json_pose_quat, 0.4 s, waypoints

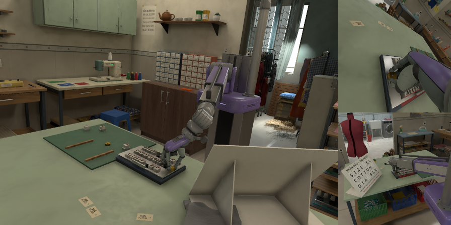R 718 270 46, 1 0 -100, 85 -53 1, 14, tips 14 33 121, 26 61 123, 5 63 122, -8 30 72, -17 31 63. Base. Camera 1354 862 518, -68 -68 -27, -72 69 8
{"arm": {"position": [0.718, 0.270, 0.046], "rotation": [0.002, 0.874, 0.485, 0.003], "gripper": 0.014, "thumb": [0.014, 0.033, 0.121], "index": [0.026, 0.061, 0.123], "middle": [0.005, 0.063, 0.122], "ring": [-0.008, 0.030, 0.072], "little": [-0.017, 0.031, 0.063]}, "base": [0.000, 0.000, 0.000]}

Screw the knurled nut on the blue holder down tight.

{"arm": {"position": [0.718, 0.270, 0.045], "rotation": [0.000, 0.971, 0.241, 0.000], "gripper": 0.000, "thumb": [0.019, 0.059, 0.109], "index": [0.021, 0.046, 0.118], "middle": [0.006, 0.049, 0.116], "ring": [-0.008, 0.028, 0.066], "little": [-0.016, 0.031, 0.059]}}
